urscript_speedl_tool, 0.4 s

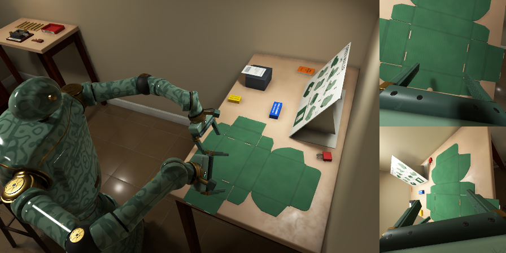R 15 793 582, 69 60 41, -18 68 -71, 110. L -18 882 805, 32 93 -20, -53 0 -85, 110. Base. Camera 983, -8 69 71, 99 12 0

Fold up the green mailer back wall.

speedl(in_tool([0.000, 0.000, 0.000, 0.00, 0.00, 0.00]), a=5) # right
rq_move(0) # right
speedl(in_tool([0.019, -0.055, 0.178, -0.02, 0.00, -0.03]), a=5) # left
rq_move(0) # left
set_base([0.000, 0.000, 0.000])
